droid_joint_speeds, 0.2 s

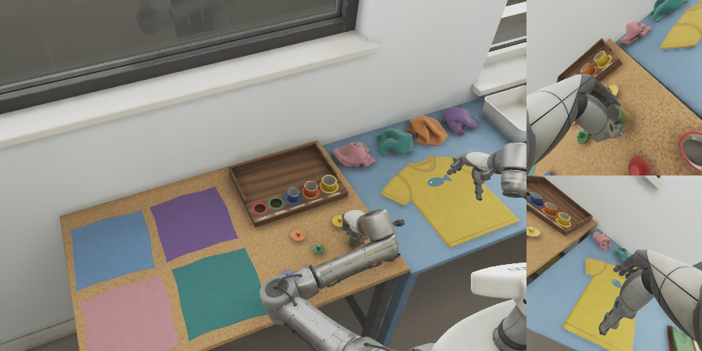R joints 41 71 -13 136 67 -99 58, 549 -331 207, 0 0 -100, 100 0 0, 104, tips 9 -10 133, 25 112 135, 7 113 135, -11 113 131. L joints 61 30 -63 119 33 -101 85, 602 4 40, 0 0 -100, -100 1 0, 33, tips 14 -25 134, 26 -74 136, 7 -75 135, -11 -44 65. Torso joints 573. Base. Camera -161 619 1338, 64 -25 -73, -38 -93 -2

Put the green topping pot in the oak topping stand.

[0.00, 0.00, 0.00, 0.00, 0.00, 0.00, 0.00, 0.00, 0.000, 0.000, 0.000, 0.000, 0.000, 0.000, 0.000, 0.000, 0.000, 0.000, 0.000, 0.000, 0.01, 0.00, 0.01, 0.00, 0.01, -0.01, 0.00, 0.82, 0.001, -0.008, -0.001, 0.000, 0.000, 0.000, 0.000, 0.000, 0.000, 0.000, -0.003, -0.010, 0.000, 0.000, 0.000, 0.00]
